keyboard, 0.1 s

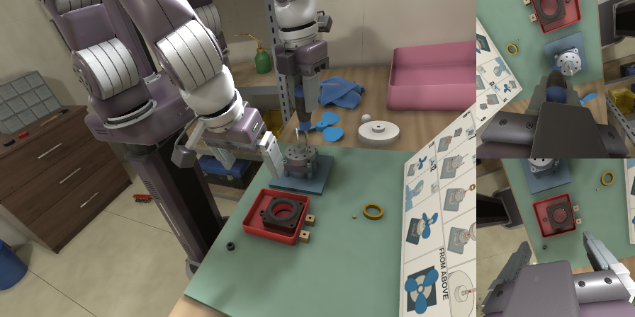R -43 283 371, 15 97 22, 84 -1 -54, 94. L 85 253 512, 0 100 0, -55 0 84, 29. Base. Camera 497, -14 57 81, 97 24 0

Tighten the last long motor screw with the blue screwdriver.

L> r2 e10 x28
